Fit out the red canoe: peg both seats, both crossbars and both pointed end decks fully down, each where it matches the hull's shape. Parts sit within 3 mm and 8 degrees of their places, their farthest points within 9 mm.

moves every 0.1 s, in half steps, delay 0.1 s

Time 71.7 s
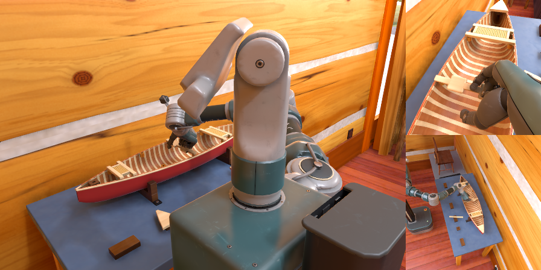C524 R469631524452581534573515566025t515517624i517570624m507543574r490540566l479539560e550576461

R496476498i496514502
R499454498i496513501
R500458497
R503476493i501495499
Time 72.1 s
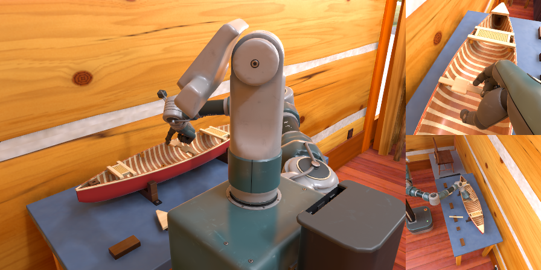C524 R469625525452582532573517566032t515517624i512584626m507543574r490540566l479539560e550573461

Ri503492499
Ri502493500
R497500500
R488504511e478496500
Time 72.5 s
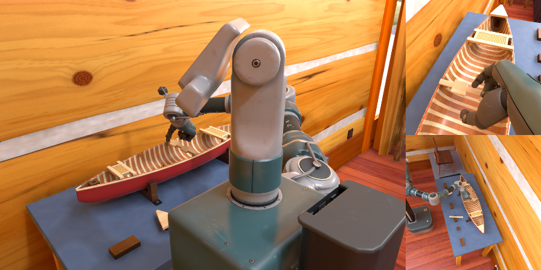C524 R469624525452582532573517566028t515517624i515577626m507543574r490540566l479539560e550573461

R476510524e464504501
R470518533500500500500e451512503
R471526532
R484520519
